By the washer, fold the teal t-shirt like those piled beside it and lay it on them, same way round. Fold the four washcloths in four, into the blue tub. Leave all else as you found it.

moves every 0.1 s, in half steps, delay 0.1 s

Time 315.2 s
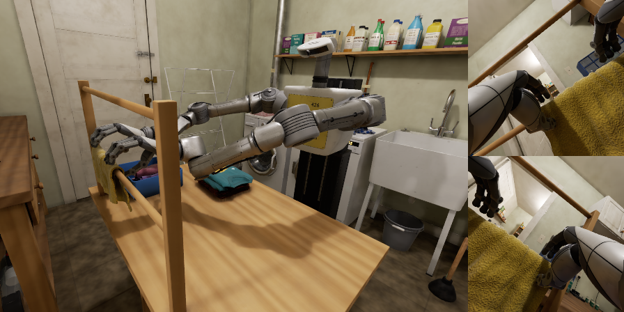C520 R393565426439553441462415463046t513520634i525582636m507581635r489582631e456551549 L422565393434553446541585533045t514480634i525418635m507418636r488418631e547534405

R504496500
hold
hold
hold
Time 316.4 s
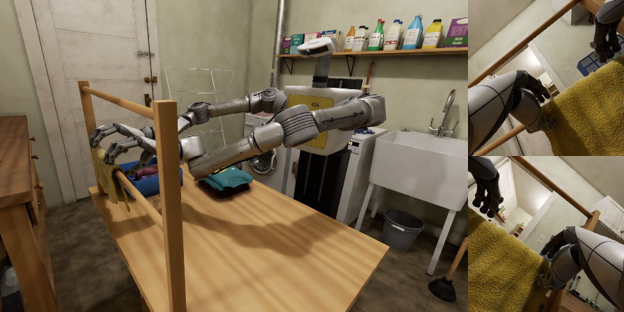C520 R393565426439553441462415463046t513520634i525582636m507581635r489582631e456551549 L422565393434552446541585533045t514480634i525418635m507418636r488418631e547534405

hold
hold
hold
hold
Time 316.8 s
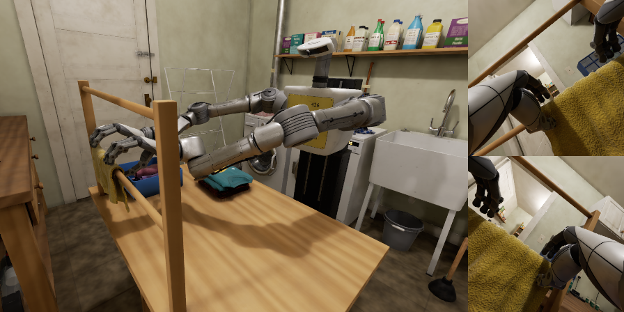C520 R393565426439553441462415463046t513520634i525582636m507581635r489582631e456551549 L422565393434552446541585533045t514480634i525418635m507418636r488418631e547534405

hold
hold
hold
hold
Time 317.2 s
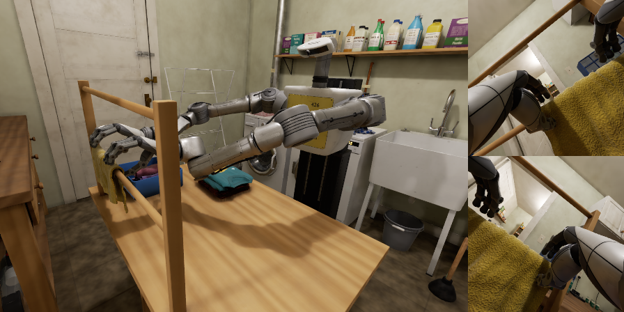C520 R393565426439553441462415463046t513520634i525582636m507581635r489582631e456551549 L422565393434552446541585533045t514480634i525418635m507418636r488418631e547534405

hold
hold
hold
hold
hold
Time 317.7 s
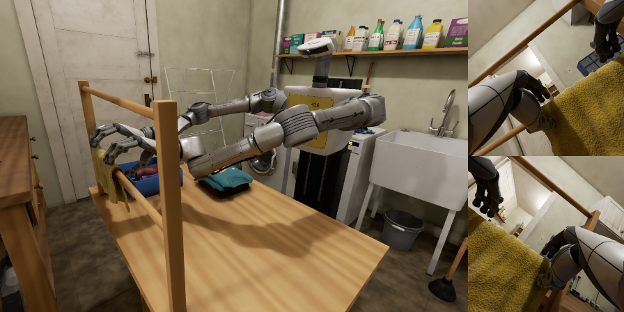C520 R393565426439553441462415463046t513520634i525582636m507581635r489582631e456551549 L422565393434552446541585533045t514480634i525418635m507418636r488418631e547534405

hold
hold
Rt501503500i500498500m500498500r500498500 Lt501496500i500502500m500503500r500501500
Rt501506500i500494500m500495500r500495500 Lt501493500i500505500m500506500r500504500
Rt501506500 Lt501493500
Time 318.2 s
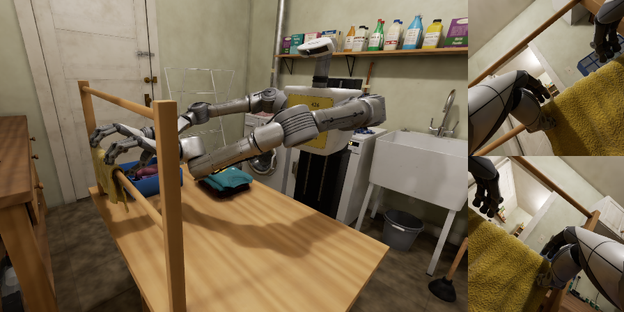C520 R393565426439553441462415463043t514521634i525581636m507580635r489581631e456551549 L422565393434552446541585533042t514478634i525419635m506420636r488419631e547534405

Rt501505500i500494500m500495500r500495500 Lt501494500i500505500m500506500r500504500
Rt501505500i500494500m500495500r500495500 Lt501495500i500505500m500506500r500504500
Rt501505500i500494500m500495500r500495500 Lt501495500i500505500m500506500r500504500
Rt501505500i500494500m500495500r500495500 Lt501495500i500505500m500506500r500504500
